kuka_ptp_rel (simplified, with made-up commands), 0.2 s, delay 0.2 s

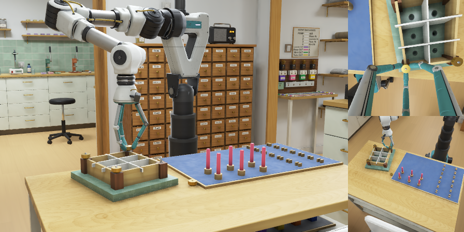R joints 47 96 -72 124 78 -66 156, 355 -509 843, 0 1 -100, -58 -82 0, 22, tips 0 -17 199, 14 9 199, -15 8 199. Torso joints 384. Base. Camera 1464 -1134 1145, -80 58 -16, 59 81 0

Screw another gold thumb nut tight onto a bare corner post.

PTP_REL {A1 -0.57, A2 0.04, A3 0.23, A4 0.29, A5 -0.67, A6 0.40, A7 -12.48}
GRIP(26.1)
SET_thumb({thumb_x 0.0, thumb_y -2.1, thumb_z 0.2})
SET_index({index_x 0.2, index_y 1.3, index_z 0.2})
SET_middle({middle_x -0.9, middle_y 1.9, middle_z 0.3})
